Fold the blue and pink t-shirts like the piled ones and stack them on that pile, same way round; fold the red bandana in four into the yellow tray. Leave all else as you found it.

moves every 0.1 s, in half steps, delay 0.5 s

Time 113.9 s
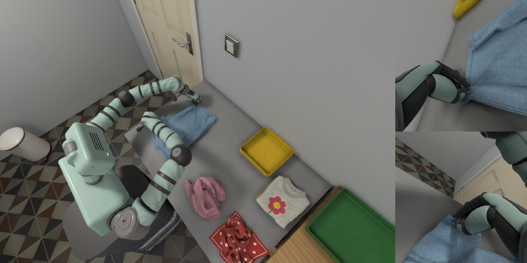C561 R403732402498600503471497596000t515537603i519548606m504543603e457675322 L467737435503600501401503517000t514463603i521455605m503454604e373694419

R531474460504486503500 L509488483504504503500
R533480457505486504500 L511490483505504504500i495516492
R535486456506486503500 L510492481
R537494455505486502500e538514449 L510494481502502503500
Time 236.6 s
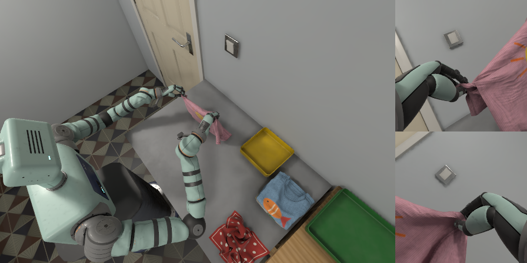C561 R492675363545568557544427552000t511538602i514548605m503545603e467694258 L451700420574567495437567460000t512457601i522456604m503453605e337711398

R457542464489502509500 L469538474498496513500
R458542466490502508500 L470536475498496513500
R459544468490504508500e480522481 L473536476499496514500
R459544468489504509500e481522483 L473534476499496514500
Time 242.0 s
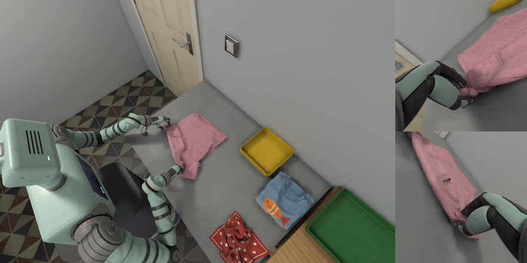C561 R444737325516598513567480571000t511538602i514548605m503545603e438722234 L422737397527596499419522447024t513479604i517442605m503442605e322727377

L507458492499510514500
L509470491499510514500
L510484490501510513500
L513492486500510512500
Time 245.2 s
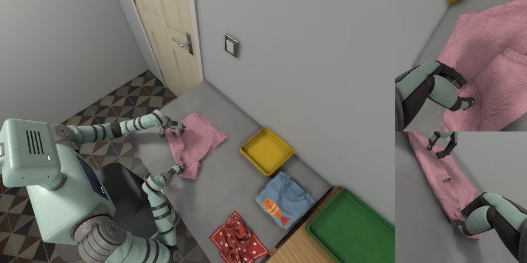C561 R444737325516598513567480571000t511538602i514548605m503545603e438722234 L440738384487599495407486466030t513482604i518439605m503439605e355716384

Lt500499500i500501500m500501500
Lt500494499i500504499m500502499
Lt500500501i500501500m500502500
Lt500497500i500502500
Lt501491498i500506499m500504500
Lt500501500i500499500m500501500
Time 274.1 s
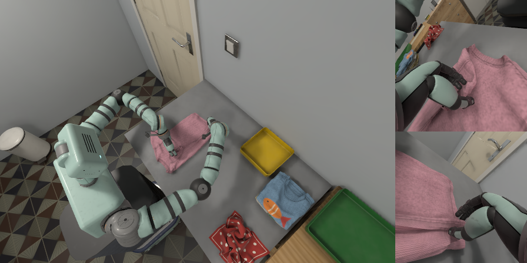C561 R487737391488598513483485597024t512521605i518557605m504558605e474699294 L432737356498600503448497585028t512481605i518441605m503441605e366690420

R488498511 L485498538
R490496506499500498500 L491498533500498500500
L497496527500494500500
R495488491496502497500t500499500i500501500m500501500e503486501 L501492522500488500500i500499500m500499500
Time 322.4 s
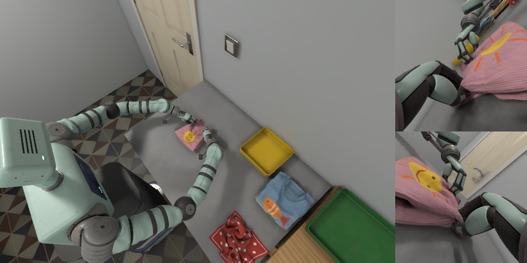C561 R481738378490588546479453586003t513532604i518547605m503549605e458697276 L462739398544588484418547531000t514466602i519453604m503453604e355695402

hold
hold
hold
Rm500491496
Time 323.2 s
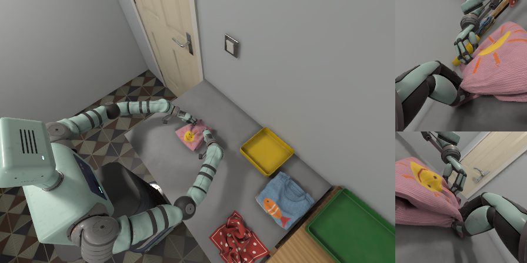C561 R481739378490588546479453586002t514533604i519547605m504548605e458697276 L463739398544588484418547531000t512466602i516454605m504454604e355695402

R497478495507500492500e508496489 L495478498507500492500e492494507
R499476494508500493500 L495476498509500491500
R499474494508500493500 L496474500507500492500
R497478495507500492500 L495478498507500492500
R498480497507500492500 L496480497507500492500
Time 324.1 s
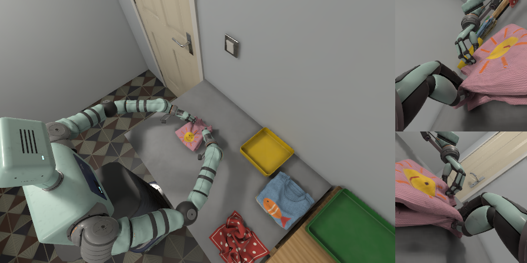C561 R481732377498585553475448582002t514533604i519547605m504548605e460697270 L462733399552585491422552535000t512466602i516454605m504454604e350693405

L499496498
hold
hold
hold
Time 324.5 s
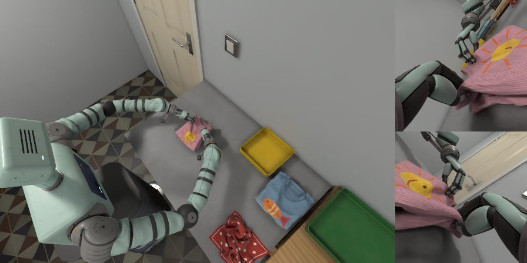C561 R481729377501583556473447580002t514533604i519547605m504548605e460697268 L462730399556583494424554537000t512466602i516454605m504454604e349693405

L498494497
hold
hold
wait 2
R497502499497500504500 L497504499499500503500
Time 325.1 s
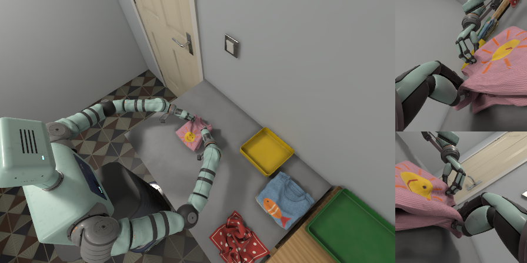C561 R481729377502583556473447580002t514533604i519547605m504548605e460697268 L462730399556583493424554537000t512466602i516454605m504454604e349693405

R499508498495500507500 L496512500497500506500
R499512498493500508500 L495516498493500508500
R499514498491500509500 L495518498491500509500
R501516497491500509500 L496520500491500509500
R499514498491500509500 L495520498491500509500
R499512498490500508500 L495518498491500509500
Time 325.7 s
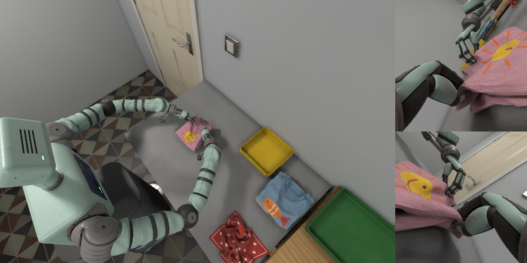C561 R481730377500583555474447581002t514533604i519547605m504548605e460697268 L462730399555583493424553537000t512466602i516454605m504454604e349693405

R499510498492500507500 L496514500493500508500
R499504498 L496506500
hold
hold
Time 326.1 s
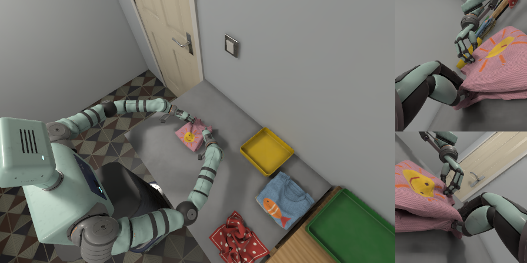C561 R481734377494587550478450584002t514533604i519547605m504548605e459696272 L461736399548587487420550533000t512466602i516454605m504454604e351694404

hold
L510490494t504481491i501515493m499506497
L522484490t503490497i501507497m499502499
L517486490501500502500t502507501i502494500m499492500
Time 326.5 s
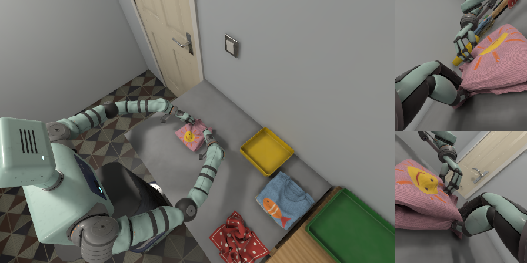C561 R481737377490588546480453586002t514533604i519547605m504548605e459696274 L460739399544588484418547531000t512466602i516454605m504454604e352694403

L508492493503500505500t502518502i502484501m500488501
L503494496502498508500t501523502i501480501m501481501
L503494496502498508500t500517501i501486501m500487501
L501496497505500509500t500507500i500495500m500493500
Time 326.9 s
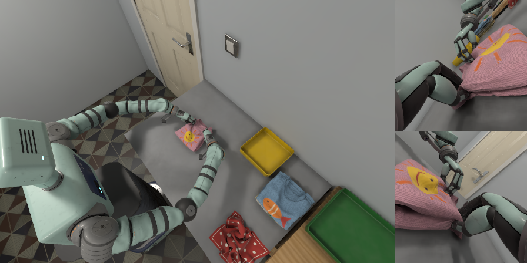C561 R481737377490588546480453586002t514533604i519547605m504548605e459696274 L462738398544588484418547531000t511466602i515454605m504454604e353694403

L501496497505500509500t500501500
L501496497503500510500t500499500
L501494497503500510500e520476503
L501496497503500510500
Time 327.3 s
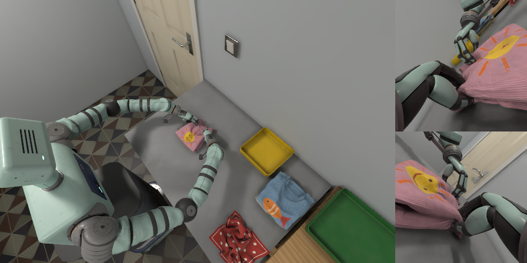C561 R481737377490588546480453586002t514533604i519547605m504548605e459696274 L464737398540591486415542531037t513485605i518436606m504437605e357690404

L499496498503500510500
L498498497503500510500
L499498498503500510500
L501498497505500509500
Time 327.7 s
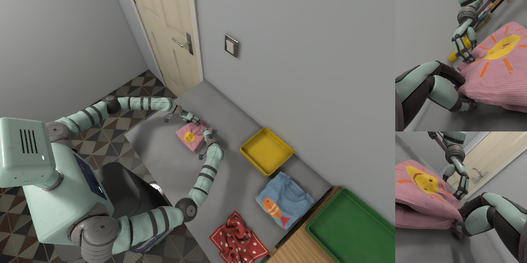C561 R481737377490588546480453586002t514533604i519547605m504548605e459696274 L464737397533594488412535533038t513486604i517435605m503436605e360685405

L501498497505500509500
L498500497503500510500
L499500498503500510500
L499500498503500510500
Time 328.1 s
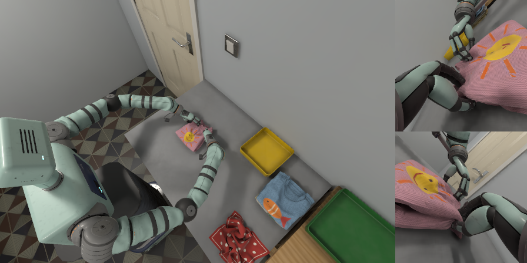C561 R481737377490588546480453586002t514533604i519547605m504548605e459696274 L464738397526596490410528533038t513486604i517436605m503436605e363682405

L499502498505500509500
L499500498503500505500
hold
hold
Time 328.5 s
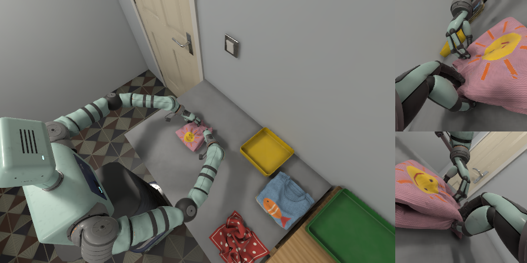C561 R481737377490588546480453586002t514533604i519547605m504548605e459696274 L464738397520598493408522534038t513486604i517436605m503436605e365679405

hold
L498498497t500497500i500502500m500501500
L500498496499500498500t500491499i500506499m500503500
L501498497500500496500t501482496i500512498m500506499
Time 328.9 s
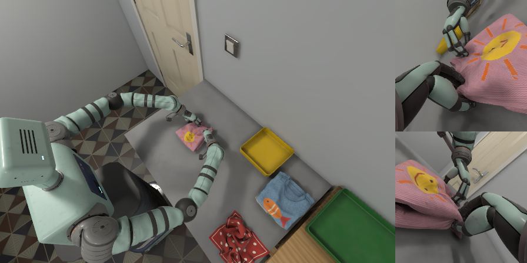C561 R481737377490588546480453586002t514533604i519547605m504548605e459696274 L464739397515599495408516534038t513486604i517436605m503436605e367678404

Lt502474492i500518495m500509497
L498498497499500498500t502478493i500516496m500509498
L498498497498500497500t501487495m500507498
L499498498t500494499i500507499m500504500
L499498498498500497500t500496499m500503500
L501498497t500497500i499506499
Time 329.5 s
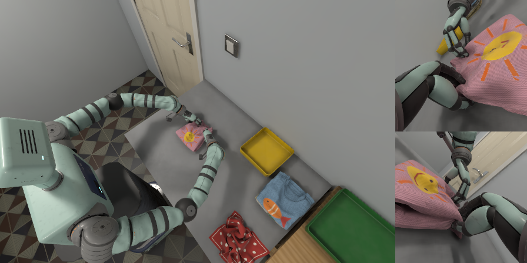C561 R481737377490588546480453586002t514533604i519547605m504548605e459696274 L465739397517598494408518534026t513478604i517440605m503439605e367678403

L501498497501500497500m500503501
L500498496500500496500
L498500497t500494498i500506498m500503500
L499500498499500498500t501493498i500507498m500503499
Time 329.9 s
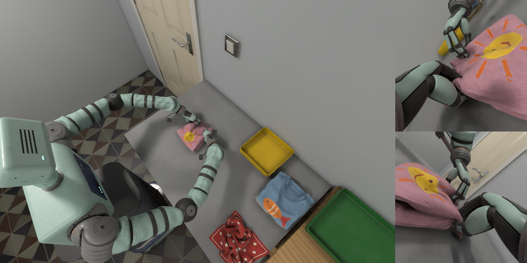C561 R481737377490588546480453586002t514533604i519547605m504548605e459696274 L465739397519598493408520534004t514465600i518449603m503447603e367679403

L501500497499500498500t501491497i500508498m500504499
L500500496500500496500t501486494i499511496m501505498
L500500496t502483493i499514495m501506498
L501500497499500498500t502481491i499515493m500507497
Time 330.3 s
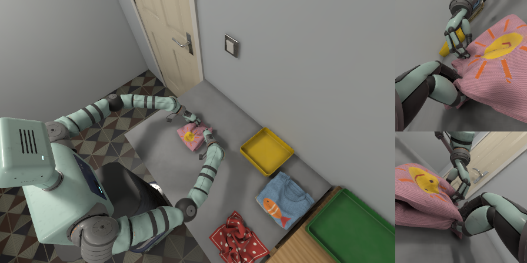C561 R481737377490588546480453586002t514533604i519547605m504548605e459696274 L466739397522597492409523534004t514466602i517450604m503449604e366681403

L501500497498500497500
Lt502480490i501517493m500507497
L501500497499500498500
L501500497499500498500i500517493
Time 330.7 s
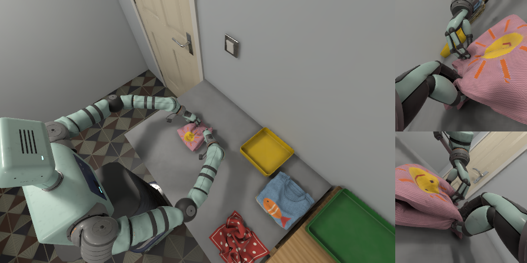C561 R481737377490588546480453586002t514533604i519547605m504548605e459696274 L466739397524597492409525534003t514466602i517451604m503450604e366682403

Lt501480490m501508497
hold
hold
R499492498502500499500 L496494500503500496500t503479490
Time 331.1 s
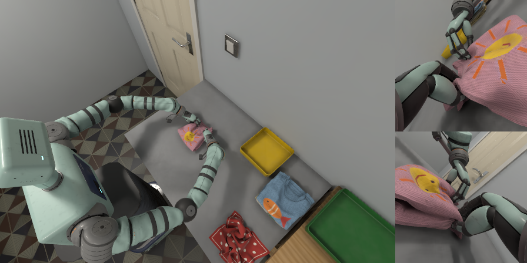C561 R481737377490588546480453586002t514533604i519547605m504548605e459696274 L466739396525596491410527534002t513465602i517451604m503451604e365683403

R497488499504500495500 L494488501504500491500i498517493
R497482499505500493500 L491480500503500489500
R498478497507500492500 L491474500505502488500m500508497
R497478495507500492500 L491472500506502485500t504478489i502518492
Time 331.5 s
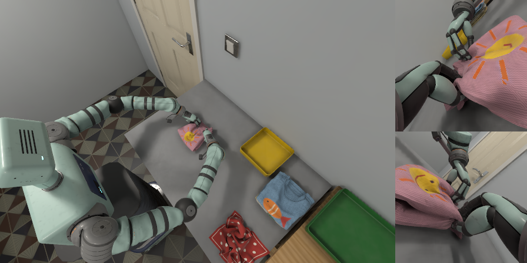C561 R481737377490588546480453586002t514533604i519547605m504548605e459696274 L467739396526596490410528533001t513465602i518452605m504452604e365683402

R495478496510500492500 L489472501506500485500
R496478497510498492500 L489472501506500485500
R498478497507498492500 L492474502504500486500m501507497e483500510
R498482497505500493500 L494476501503500489500e487500505
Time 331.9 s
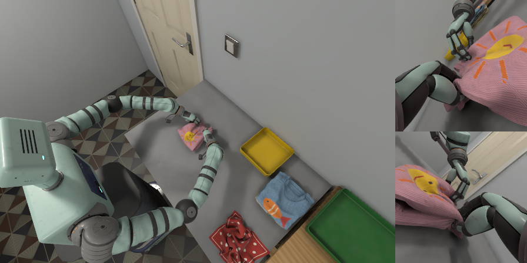C561 R481734377493587548478451585002t514533604i519547605m504548605e460696272 L466737397532594493412533534001t511465602i514451605m504453604e361683405

R499486498504500495500 L493480499504500491500e489504501
R497490499503500498500 L495486498e495506498
R496494497 L497494499501500497500e501506497
hold
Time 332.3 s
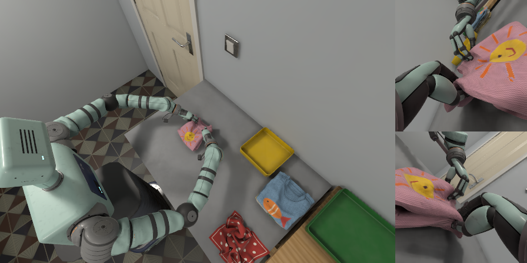C561 R481730377498584554474448581002t514533604i519547605m504548605e460697269 L465731398542591496416541536000t511465603i513451605m503453604e356683408

hold
hold
R496490497503500496500 L495490496501500497500
R493482495506500494500 L493482495503500494500
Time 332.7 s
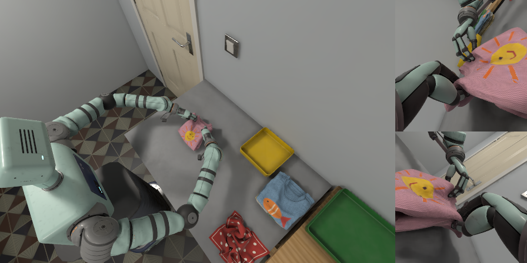C561 R481728377501583556473447580002t514533604i519547605m504548605e460697268 L464728398547588498418544537000t512465603i514451605m504453604e354683409

R492476493507500492500 L493478495507500492500
R492472493507500492500 L492476493507502492500
R492472493507500492500e508494486 L490472494506502490500
R492468493509500491500 L491470491508500489500
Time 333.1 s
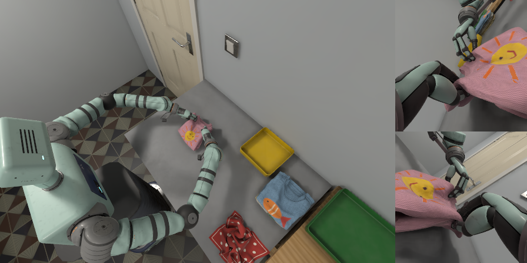C561 R481728377501583556473446580002t514533604i519547605m504548605e460697267 L464728398548588498419545537000t512465603i514451605m504453604e354683409

R492464490510500490500i497481491 L491466491509500488500
R490462490510500490500 L489462488508502486500
R489460488510500490500 L489462483508502486500e481506503
R489458488512500489500 L489458483509500488500e476532495
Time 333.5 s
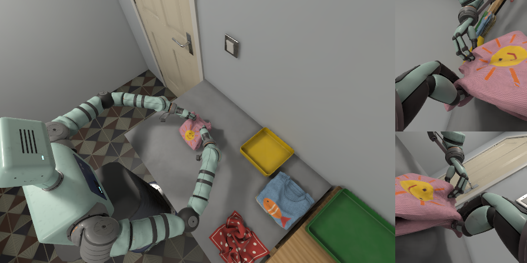C561 R480724376505580559470445578002t514533604i519547605m504548605e461697264 L463725398552585501421548540000t512465603i514451605m504453604e351681410

R486454487511498487500 L486454483509500488500m500508496
R484452484511498487500 L486452483511500487500
R486452483512500489500 L487452480511500487500
R488450482512500489500 L487450480511500487500
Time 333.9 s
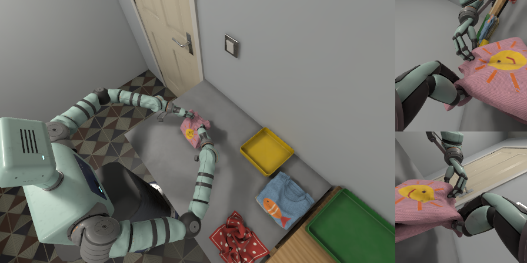C561 R479716374512575565465442573002t513533604i517547605m504548605e463696258 L461717397561579506427553544000t512465603i514451605m504453604e347677413

R488450482509500488500 L488448482511500487500
R489452483509500491500 L488448482511500487500
R490452485508500493500e513478486 L490450483509500491500
R490452485504500495500 L491454484504500495500
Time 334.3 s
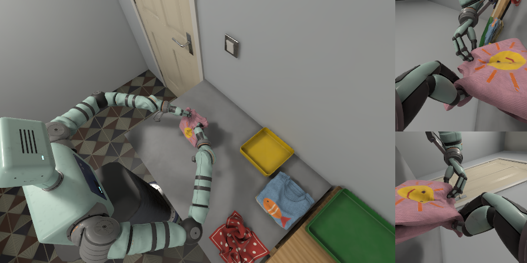C561 R476706372519567571459439568002t513533604i517547606m504548605e465694253 L459707394568572512432556548000t512465603i514451605m504453604e341685412

R492454486503500496500 L494454485503500496500
R493456488503500496500 L495454487503500496500
R493458488503500496500 L495458487503500496500
R493460488503498498500 L495460487503500496500
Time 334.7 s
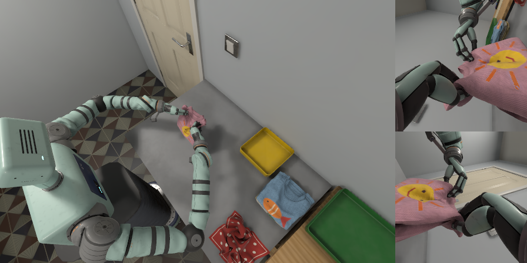C561 R475697369524561575455438564002t513533604i517547606m504548605e466691249 L457698391574565517437558552000t512465603i514451605m504453604e339689410

R495464487503498498500 L495464487503500496500
R496466489 L498466488
R497470490502500499500 L499470489501500497500
R496474493503500496500 L498476492501500497500
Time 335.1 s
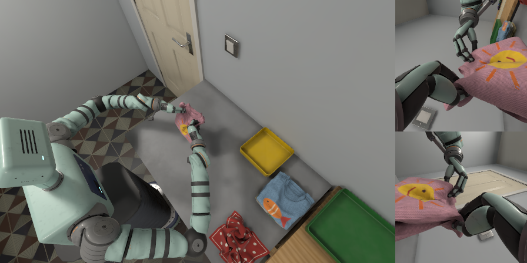C561 R474688366526559577453438563002t513533604i517547606m504548605e469686246 L456688388576563519439558553000t512465603i514451605m504453604e340688411

R495484496 L497484495502500499500
hold
hold
hold
